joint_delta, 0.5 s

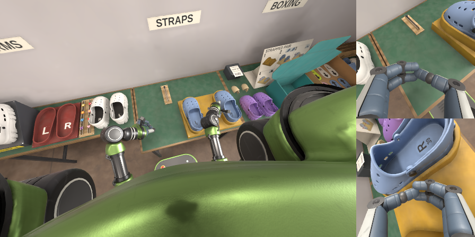R joints 6 -28 123 -59 -42 -141, 394 -391 884, 25 -58 -78, -81 31 -49, 0, tips 0 -2 125, 12 3 128, -12 2 129. L joints 0 -23 139 49 -104 50, 381 95 958, 60 -32 -73, -62 -76 -17, 0, tips 0 6 128, 12 -3 130, -12 -3 130. Torso joints 638. Base. Camera 88 -14 1620, 39 -10 -92, -25 -97 0

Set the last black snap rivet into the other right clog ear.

R499500503503497496500t500496502i500502502m500502501 Lt500500500i500500499m500500499 B500500500
